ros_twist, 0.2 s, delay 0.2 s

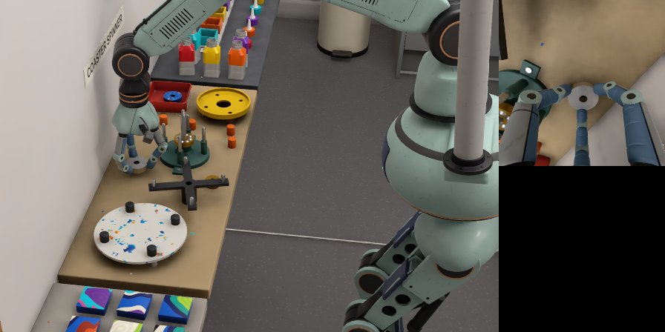R 578 201 822, 0 1 -100, 98 18 1, 40, tips 0 -27 146, 25 14 146, -25 15 146. Base. Camera -41 1542 1840, 22 -79 -57, -96 -28 2

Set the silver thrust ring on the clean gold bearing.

twist: {linear: {x: -0.068, y: -0.073, z: 0.182}, angular: {x: 0.01, y: 0.01, z: 0.64}}
gripper: {position: 0.026}
thumb: {thumb_x: 0.000, thumb_y: 0.000, thumb_z: 0.000}
index: {index_x: 0.000, index_y: 0.000, index_z: 0.000}
middle: {middle_x: 0.000, middle_y: 0.000, middle_z: 0.000}
cmd_vel: {linear: {x: 0.000, y: 0.000}, angular: {z: 0.00}}
